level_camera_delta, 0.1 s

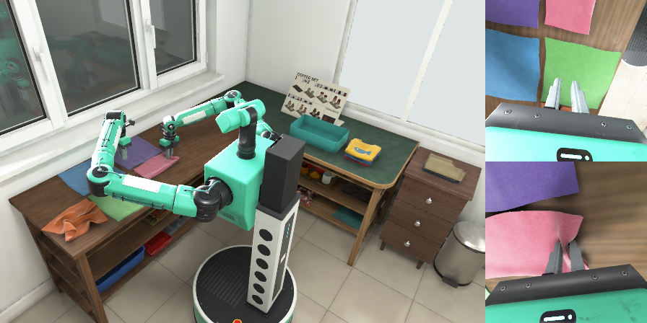R -362 1187 1620, -8 99 -10, 58 13 80, 13. L -531 1015 1374, 1 100 0, 79 -1 -62, 18. Base. Camera 1963, 3 60 80, 100 -5 0

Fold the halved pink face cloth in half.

R497504497500500500495 L500500500 B500500500
